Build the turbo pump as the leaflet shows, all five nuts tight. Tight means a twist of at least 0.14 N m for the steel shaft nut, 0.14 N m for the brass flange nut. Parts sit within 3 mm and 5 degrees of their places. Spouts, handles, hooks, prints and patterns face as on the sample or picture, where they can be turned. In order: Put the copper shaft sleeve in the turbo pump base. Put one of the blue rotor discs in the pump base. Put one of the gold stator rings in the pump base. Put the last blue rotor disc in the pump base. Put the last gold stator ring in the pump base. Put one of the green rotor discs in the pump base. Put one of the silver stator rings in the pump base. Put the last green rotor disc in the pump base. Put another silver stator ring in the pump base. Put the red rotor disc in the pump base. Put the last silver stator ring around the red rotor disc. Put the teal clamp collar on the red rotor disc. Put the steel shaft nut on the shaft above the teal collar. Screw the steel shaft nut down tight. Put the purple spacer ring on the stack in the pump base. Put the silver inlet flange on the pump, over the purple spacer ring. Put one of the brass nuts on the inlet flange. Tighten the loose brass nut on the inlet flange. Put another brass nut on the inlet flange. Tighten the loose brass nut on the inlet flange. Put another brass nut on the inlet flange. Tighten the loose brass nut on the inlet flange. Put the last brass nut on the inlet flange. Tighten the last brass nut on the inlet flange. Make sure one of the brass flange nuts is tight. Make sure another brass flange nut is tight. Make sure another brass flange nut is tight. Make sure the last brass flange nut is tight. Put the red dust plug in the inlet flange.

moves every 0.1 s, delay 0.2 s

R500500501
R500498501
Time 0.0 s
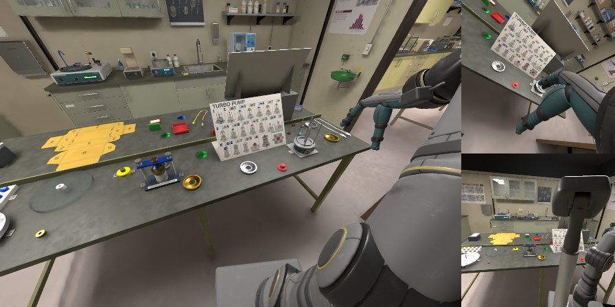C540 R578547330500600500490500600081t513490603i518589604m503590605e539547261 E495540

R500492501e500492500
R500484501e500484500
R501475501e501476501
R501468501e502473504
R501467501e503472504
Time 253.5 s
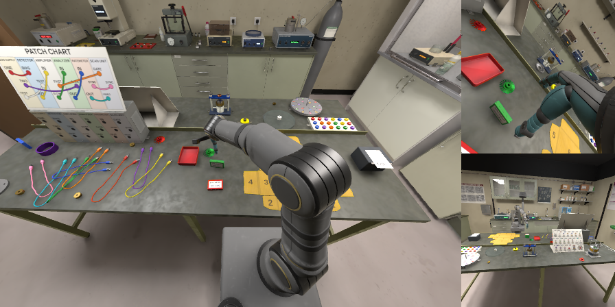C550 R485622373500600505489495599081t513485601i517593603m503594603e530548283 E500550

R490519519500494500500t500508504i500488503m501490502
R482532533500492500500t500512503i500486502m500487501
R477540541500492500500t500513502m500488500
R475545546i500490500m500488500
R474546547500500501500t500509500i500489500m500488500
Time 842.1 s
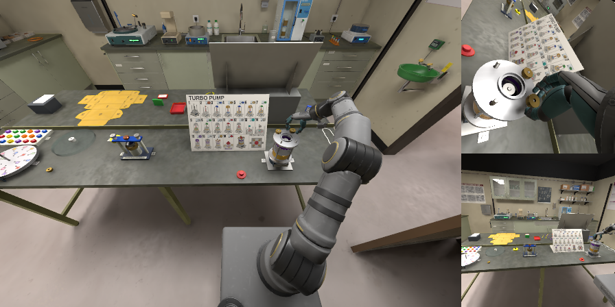C550 R576620392496600503422495563031t513517604i520561605m505561605e569567306 E500550

hold
Rt500501500i500499500m500499500
Rt500506499i500497499m500498499
hold
Rt500507499i500496499m500497499
R500500500500502500500t501508498
R500500500500504500500t501510498i499495499m500497499
R500500500500506500500t501511498m500496499
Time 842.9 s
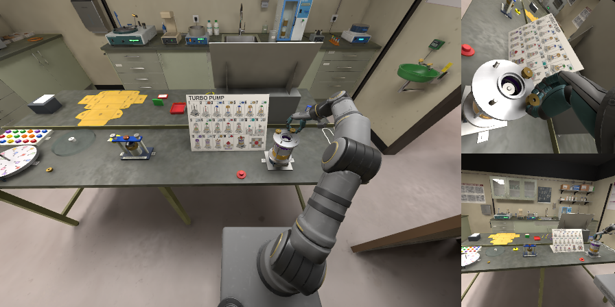C550 R576620392496600503422495563021t513521604i520555605m505555604e569567306 E500550

R499500500500516500500i499494499
R499500500500529500500t502512497i499493498m500495498
R499500500500546500500t502513496m500494498
R499500500500560499500
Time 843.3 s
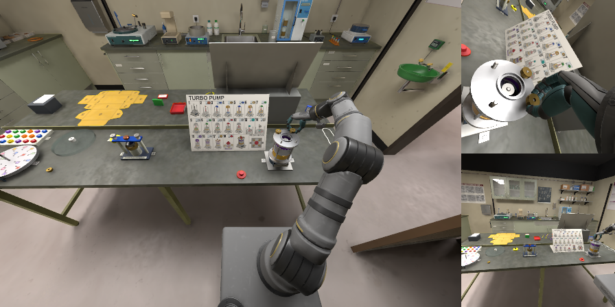C550 R576620392496600503427495568020t512522604i520555605m505555605e568565304 E500550

R499500499500566500500t502515496
R499501499500566500500t503516496i499492498m499494498
R499501500501562500500t503517495m499493498
R499501500501559500500
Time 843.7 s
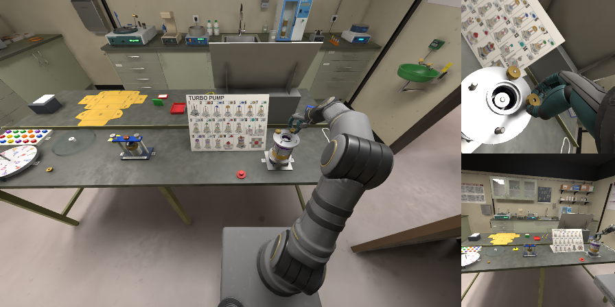C550 R576620392499600504478496597020t512522604i520554605m506554604e557554296 E500550

R499501501501558499500t503515496m500493498
R499501501500561499500t503513497m500494498
R500500502500567499500t503511497i499492498
R500499502500572498500t503510498i499493499m500495499
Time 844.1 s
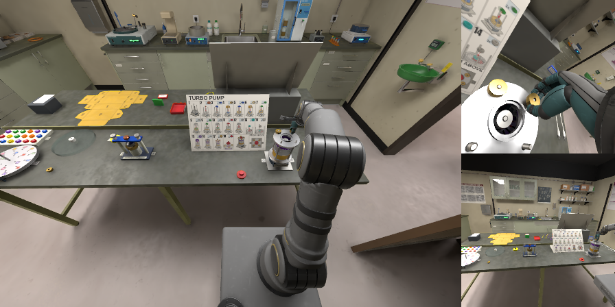C550 R576620392501600504545496589019t512523604i520555605m505555605e542552295 E500550

R500499502500575498500t503509498i499494499m500496499
R499499502500572498500i499495499m500497499
R499500502500565498500t502508499i499497499m500499500
R499501501499550499500t502506499i499498499
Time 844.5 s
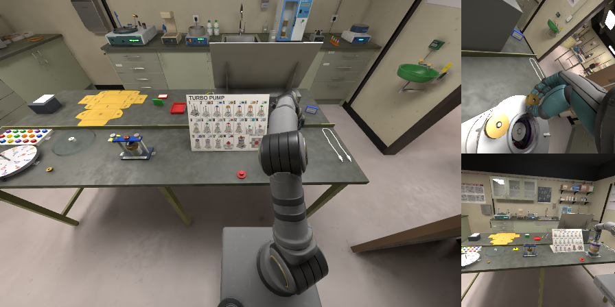C550 R577620392503600502595496532020t513521604i520554605m505554605e528562307 E500550

R499501501499530499500t503505499m500499499
R500501500t503503499i500498499m500499499
Ri500498500
Rt503505499i500497499m500497499
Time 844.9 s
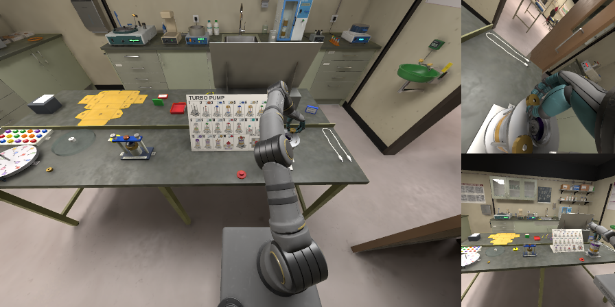C550 R576620392505600499596495471021t512521604i520555605m505555605e532579321 E500550

Rt503510498i499494499m500495499
Rt502511498
Rt501504500i500498500m500499500
R500500501500498500500t500499500i500501500m500501500
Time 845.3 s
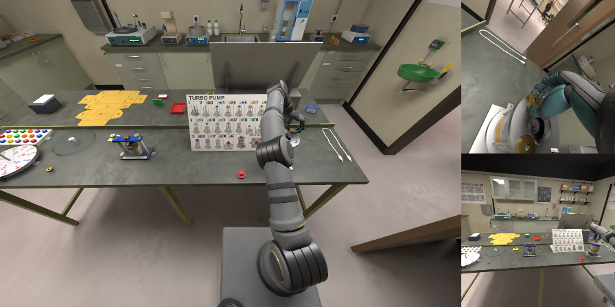C550 R576620392505600499595495468021t512521604i520555605m505555605e533581322 E500550

R500499501500496500500t500498500i500502500m500502500
R500498501500492500500t500497500i500502500m500503500
R501497500500480500500t500497500i500503500m500503500
R501496500500466500500t500496500i500504500m500504500
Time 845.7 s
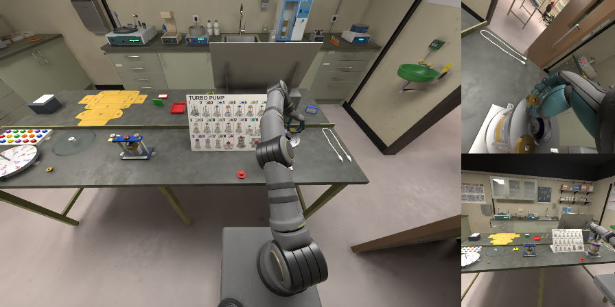C550 R576620392505600499595495469023t512520604i520557606m505556605e533580322 E500550

R501497499500449500500t500498500
R500499498500437501500i500504500m500503500
R500501498500429501500t501499500
R500502498500426501500i500501500
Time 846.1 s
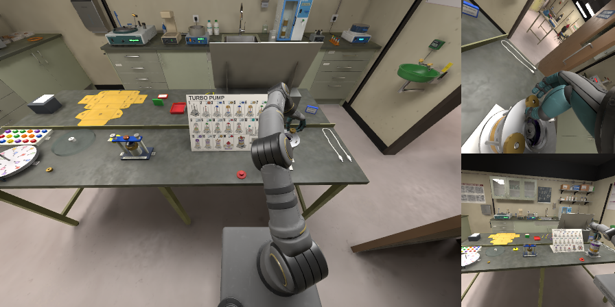C550 R577619393505600500600495501031t512517604i520560606m505560605e528570314 E500550

R500501499500429500500
R500499500501435500500
R501498500501439500500
R503498501501441500500
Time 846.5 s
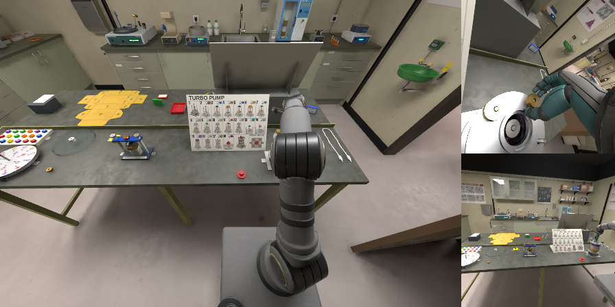C550 R576620392502600502568497573033t513516604i520563606m505562605e536554298 E500550

R503497501502440501500
R502497502502436502500
R502498502501431502500
R502499502501433502500
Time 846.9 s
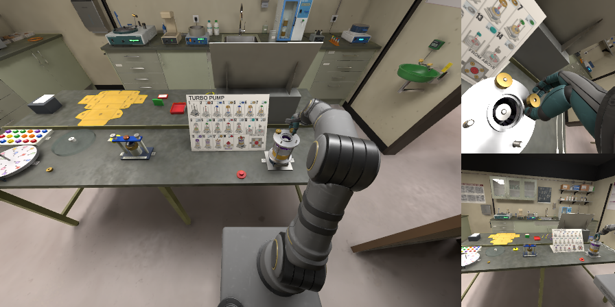C550 R576620392502600503506497600033t513516604i520562606m505562605e551552294 E500550

R502502501501440502500
R502503500501459503500
R502502499500477502500
hold
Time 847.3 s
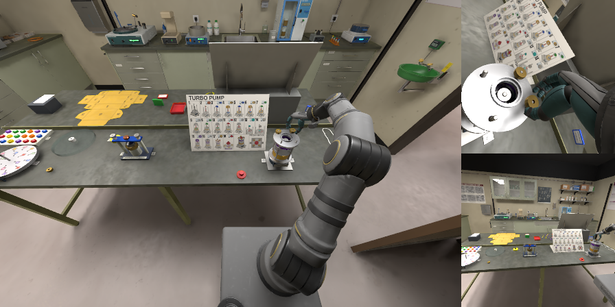C550 R576619393498600503436496577033t513516604i520562606m505562605e565562302 E500550

R501500499
hold
hold
Rt500505500i500494500m500495500
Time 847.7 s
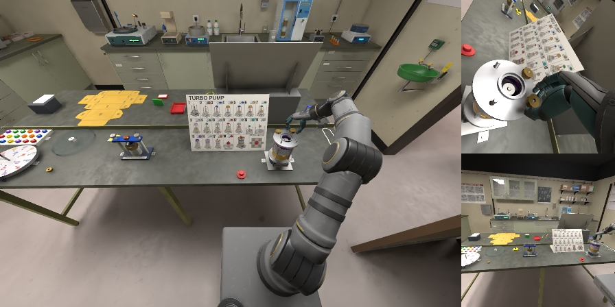C550 R576620392496600503422495563033t513516604i520562606m505562605e569567306 E500550

Ri500493500
Rt500505500m500495500
Rt499500500m500499500
Rt500506499i499495499m500497499
Rt501510498i499494498m500495498
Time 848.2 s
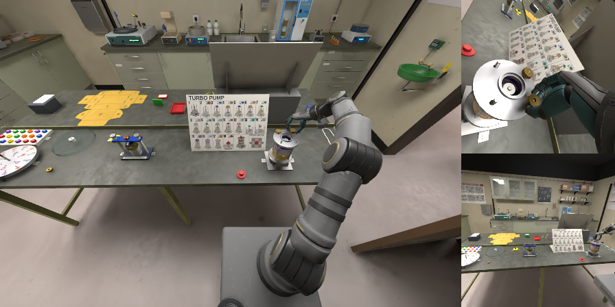C550 R576620392496600503422495563023t513521604i520556606m505557605e569567306 E500550

Rt501507498m500496498
R500500501500502500500t501508498
R500500501500503500500t501510498i499494499m500496499
R500499500500506500500
R500500500501512500500t501511497i499494498
R500500500500525500500t501512497i499493498m500495498
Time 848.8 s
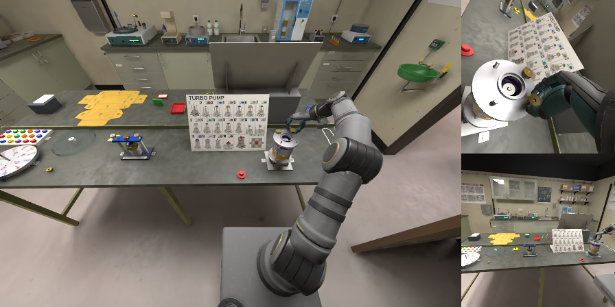C550 R576620392496600503424495564021t513522604i520555605m505556605e569567306 E500550

R500500500500540500500t500510498i499494499m500496499
R500500500500556500500t500509498i499495499
R500500500500565499500t500508498
R500501500500566499500t501507499i499496499m500497500
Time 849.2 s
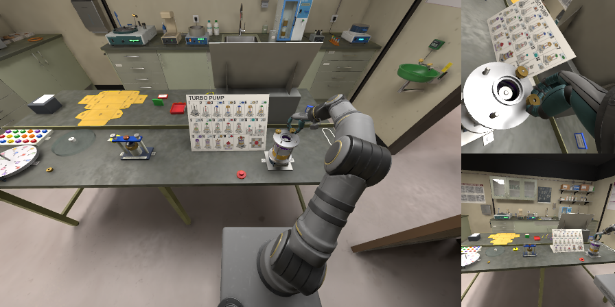C550 R576620392497600504446495584020t512522604i520554606m506555605e565561301 E500550

R500501500500563500500t501505499i500497499m500498499
R500501500501560500500t501504499
R500501500500558500500t501502499i500497499m499498499e447503511
R500501501500559499500t501503499m499497499
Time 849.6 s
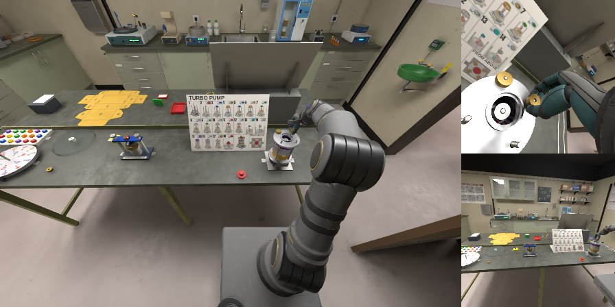C550 R576620392500600504517496598021t512522604i520555606m506556605e551552294 E500550

R500500501500564498500t502507499i499494499m499495499
R500500501500570498500t503512498i498491498m500492498
R500499501499575497500t504516496i498490497m500491497
R500499501499574498500m500493497
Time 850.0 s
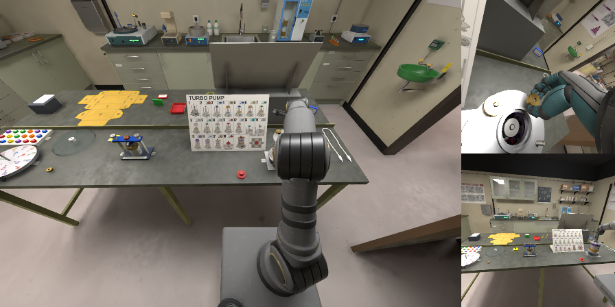C550 R576620392501600503576497565020t512522604i521555606m505556605e535554298 E500550

R500500501499567498500t502512497i498494498m500495498
R499500501499555499500t502509498i499496499m500497499
R499501500499536499500t502506498i499497499m500498499
Rt503505499i499498499m500498499
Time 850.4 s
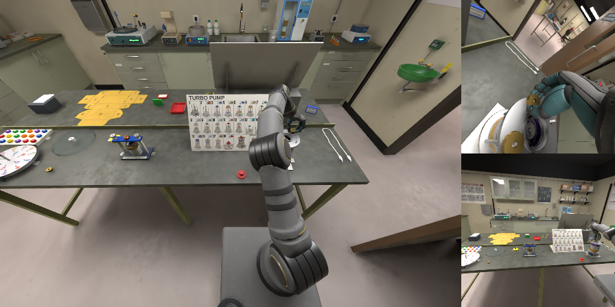C550 R577620392504600500599496490020t512522604i520554605m505555605e527571314 E500550

Rt503504499m500498499
hold
Rt502508499i499495499m500496499
Rt502509498m500495498
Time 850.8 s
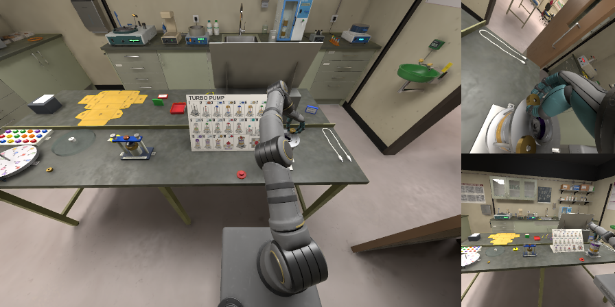C550 R576620392505600499594495467021t512522604i520555605m505556605e532581322 E500550

Rt501504499i500497499m500498499
R500500500500498500500t500499500i500500499m500501500
R500499500500496500500t500498500i500501500
R500498500500494500500t500498500i500502500m500502500
R501497500500485500500t500497500i500502500m500502500
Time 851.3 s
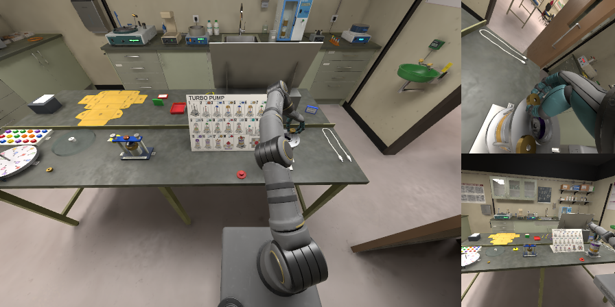C550 R576620392505600499595495468022t513521604i521556605m505557605e532582322 E500550

R501496500500472500500t500496500i500503500m500503500
R501496499500455500500i500505500m500504500
R500498499500441500500
R500500498500431500500
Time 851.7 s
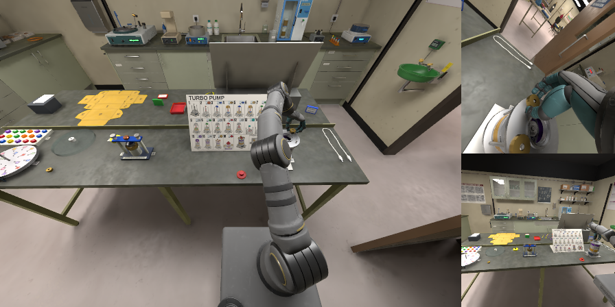C550 R576620392505600500599495488029t512518604i521559605m505560605e529576318 E500550

R500502499500427500500
R500502499500429500500i499500500
R501500499501434500500
R501498500501438500500
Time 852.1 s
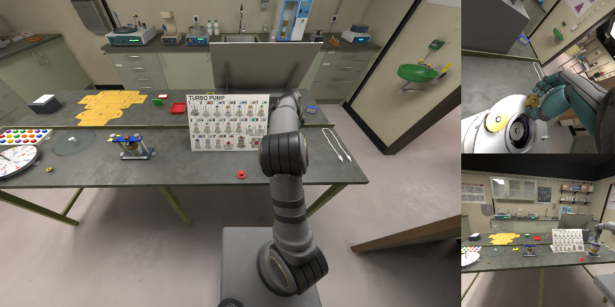C550 R576620392503600502580496560033t512517604i521562605m505562605e529558303 E500550

R502497500501440500500
R503497501501441500500
R504497501501438501500t497500500
R505497502501433502500t494500500
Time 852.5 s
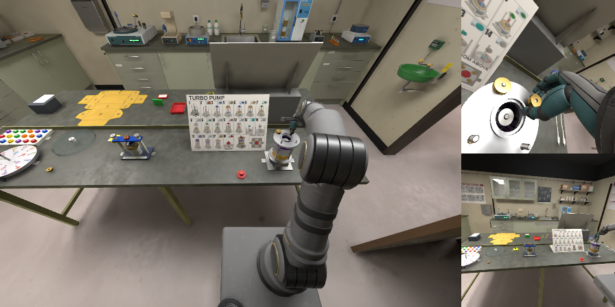C550 R575620392502600503521497598034t517516604i520562605m505562605e545551294 E500550

R503498502501428503500
R502498502501426503500t499500500
R502500501501432503500
R503502500500443502500
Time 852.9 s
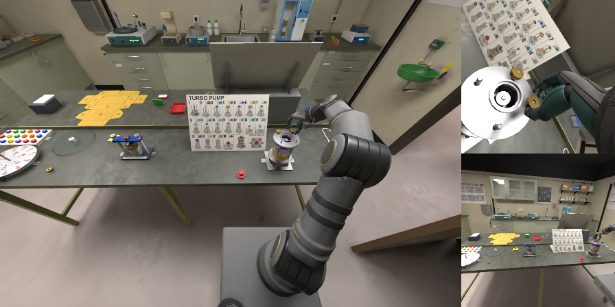C550 R575619393499600503448497585034t512516604i520562605m505562605e560557298 E500550

R503504499500456502500
R502504498500473501500
hold
hold
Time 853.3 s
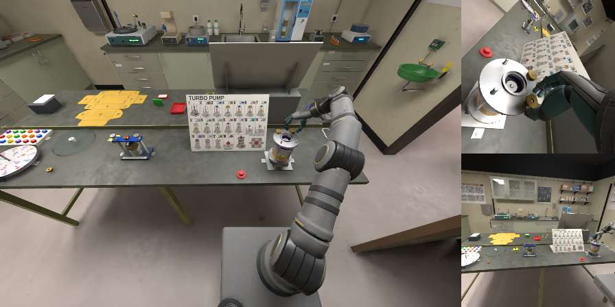C550 R576620393496600502407495537034t512516604i520562605m505562605e571577313 E500550

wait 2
Rm501499500
Rt501505500i500495500m501495500
hold
Ri500495500m500495500
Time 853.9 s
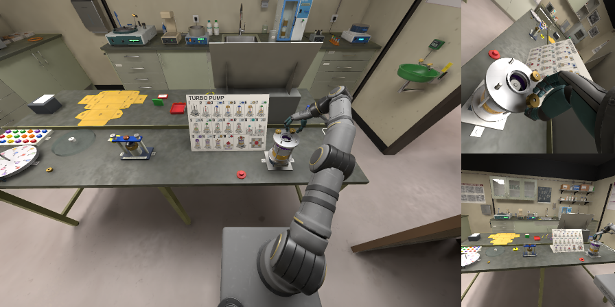C550 R576620392495600502405495531034t512516604i520562605m505562605e571584316 E500550

Rt500504500i500497500m500497500
Rt500502500
Rt500508498i500496499m499496498
Rt501512497i499494498m499494497
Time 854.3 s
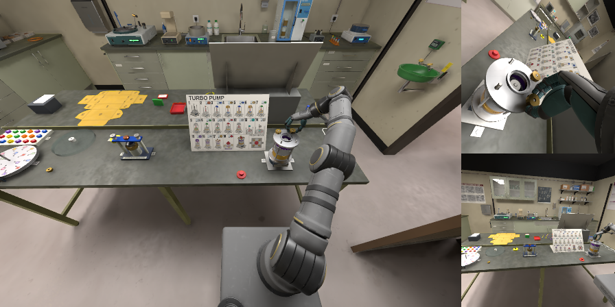C550 R576620392495600502405495531023t513521604i520557605m506557606e571584316 E500550

hold
Rt501512497i499493498m500494498
R500499500500501500500
R500499500500504500500t501513497
R500499500500506500500
R500499500500516500500t501514496m500494498
R500499500500528500500
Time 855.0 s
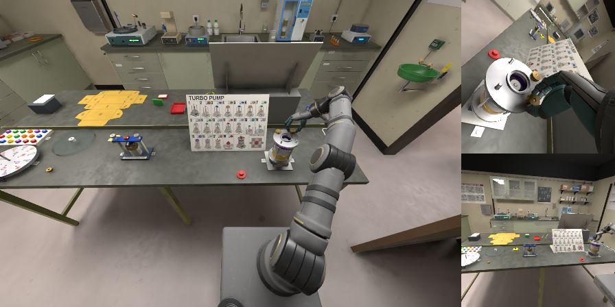C550 R576620392495600502405495532020t513522604i520555605m505555605e571583316 E500550

R499499500500545500500
R499499499500559500500
R499500499500569500500t501515496
R499500499500573499500i499493498m500494498
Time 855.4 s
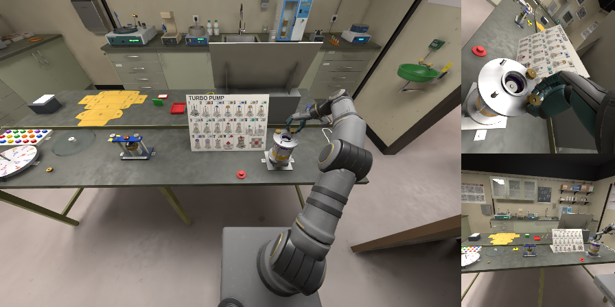C550 R576620393496600503417495556020t513522604i520555605m505555605e570570308 E500550

R500500499500571499500t501517495m500493498
R500500499500566500500t502516495
R500501499501561500500t502514496
R499501500501559500500t502513496
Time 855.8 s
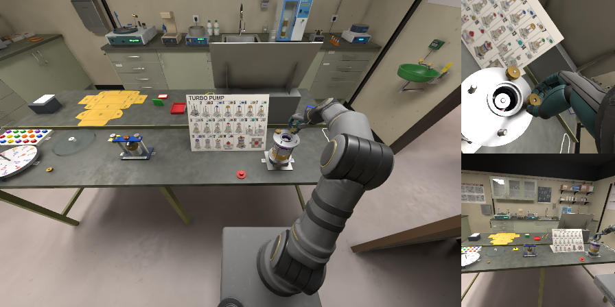C550 R576621392500600504482496598020t512523604i520555605m506555605e557554295 E500550

R499501500500558499500t502512497e446508515
R499500501500562499500m499493498
R500500501499567498500t502511497
R500499501499572498500t504511497
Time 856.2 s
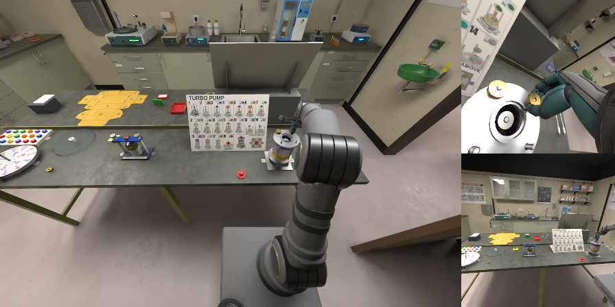C550 R576621392501600504549496587020t512523604i520556605m506556605e541552295 E500550

R500499502499574497500t506510498m500495498
R500499502500571497500i499494499
R499499502499563498500t504511498m500497499
R499500501499547499500t504510498i499496499m500499499
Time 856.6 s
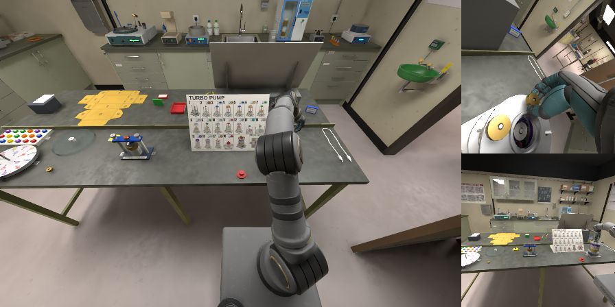C550 R577620392503600501596497528019t511522604i520555605m505554605e527563308 E500550

R499500500499527499500t504507498i499497499
Rt505505499i499498500m501500500
Rt504503500i500498500
Rt505505499i500497499
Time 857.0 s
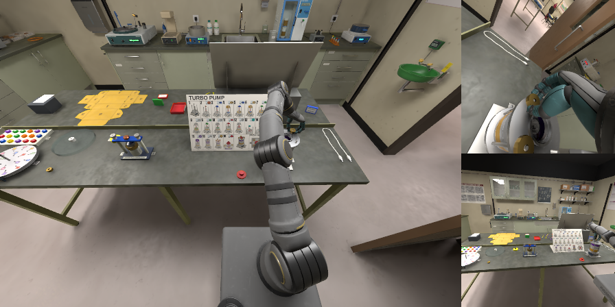C550 R576620392504600499595496469020t511522604i520555605m505554605e532580321 E500550

R500500501499500500500t504505499m500499499
Rt503504499i499498499
Rt502503499
Rt502507498i499496499m500498499
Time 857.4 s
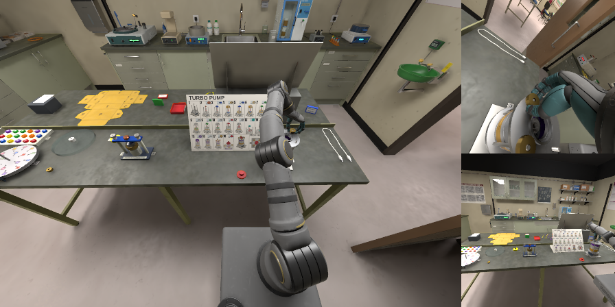C550 R576620392505600499594495466021t513522604i520556605m506555605e533581322 E500550

hold
R500500500500499500500t501502500i500499500m500499500
R500500500500497500500t500499500i500501500m500501500
R500499500499495500500t500498500i500502500m500502500
R500498501499491500500t500498500i500502500m500503500
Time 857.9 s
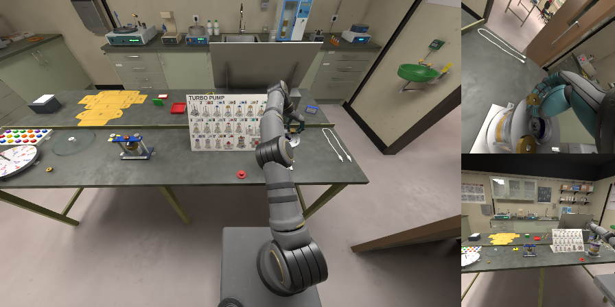C550 R576620392504600499594495466021t512522604i520556605m505555605e533582322 E500550

R500497500499479499500t500497500i500503500m500503500
R500496500500465500500t500496500i500504500m500504500
R500497499500449500500m500504500
R500499498500437500500
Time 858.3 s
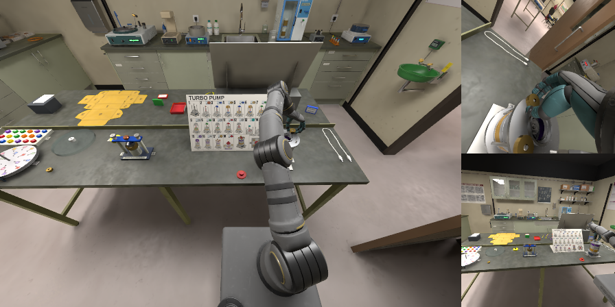C550 R576620392505600499597495476026t512519604i520559605m505558605e530578320 E500550

R500501498500429500500i500501500
R500502498500427500500m500501500
R500501499500430500500t501500500
R501500500501435500500
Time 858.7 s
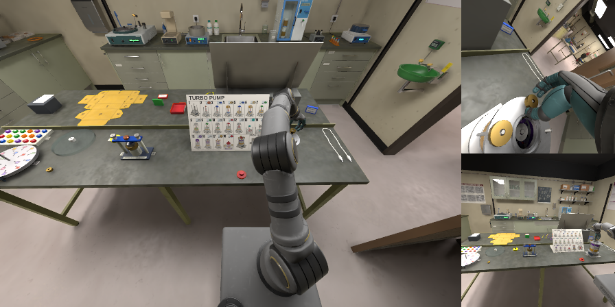C550 R576619392504600501592496539033t512516604i520562605m505562605e527561305 E500550

R502498500501439500500
R503497501501441501500
R503497501501440501500
R504497502501436501500t496501500
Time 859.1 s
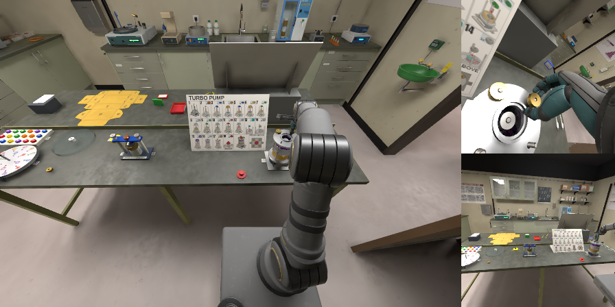C550 R575620392502600503539497592034t514516604i520562605m505562605e543552294 E500550

R503498502502430502500
R502498502501427503500
R502499501501427503500
R502501500500435503500
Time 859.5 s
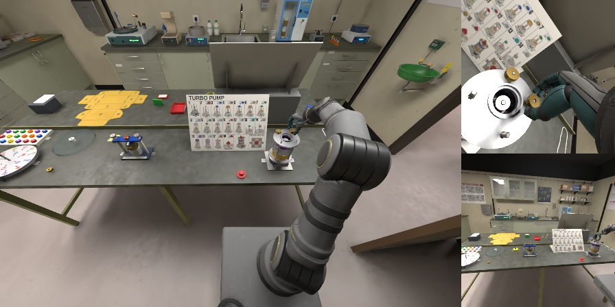C550 R576620392501600503469497595033t513516604i520562605m505562605e558555296 E500550

R503504499500446502500
R503505498500463501500
hold
hold
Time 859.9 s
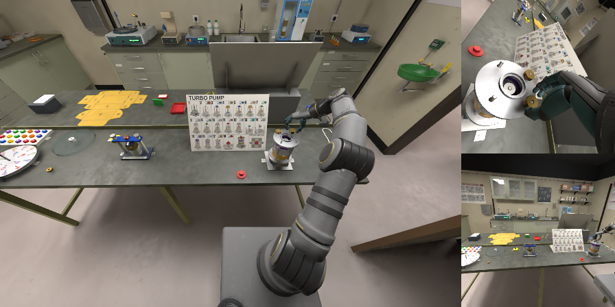C550 R576619393496600503412495547033t512516604i520562605m505562605e570573310 E500550

hold
hold
Rt500501500i500499500m500499500
Rt500505500i500495500m500495500
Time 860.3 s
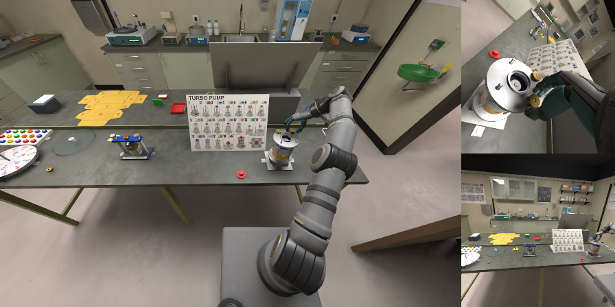C550 R576620392496600502405495531033t512516604i520562605m505562605e571582315 E500550

hold
Rt500504500i500495500m500495500
Rt501500500i500499500m500499500
Rt501506499i500497499m500497499
Rt501512497i499494498m500494498
hold
Rt501512497i499494499m500494498
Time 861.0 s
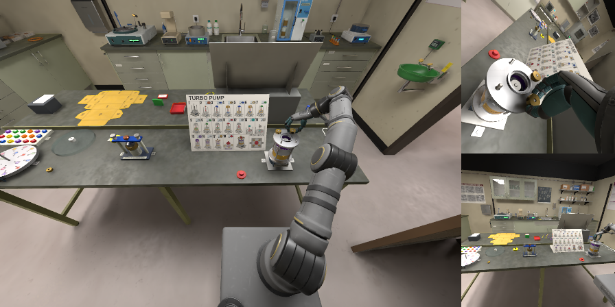C550 R576620392495600502405495531022t513522604i520556605m505557605e571582315 E500550

hold
R500499500500501500500t501512497i500493499
R500499500500504500500
R500499500500507500500t501513497
R500499500500517500500
R499500500500530500500t501512497
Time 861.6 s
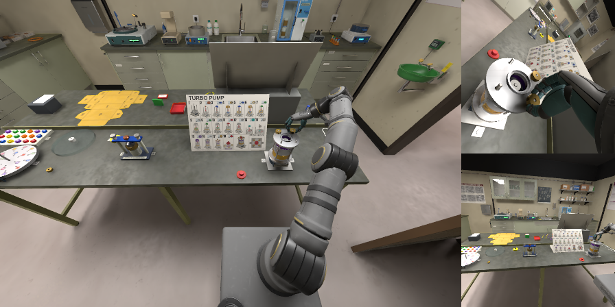C550 R576620392495600502406495533020t513523604i520555605m506556605e571582315 E500550

R499500500500547500500t501511497i499495498
R499500499500560500500t501509498m500497499
R499500499500569500500t501508498i499497499m500498499
R500500499500573500500t502510497i499496499
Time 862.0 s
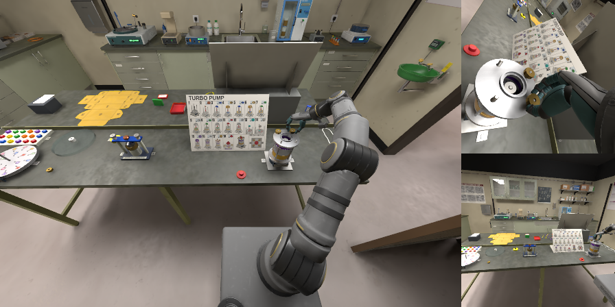C550 R576620392496600503424495565020t512522604i521555605m506555605e569569307 E500550

R500501499500570500500t503513497i499495499m499496499
R500501499500565500500t503514496i499493498m499494498
R499501500500560500500t503515496i498491498m500492498
R499501501500559499500
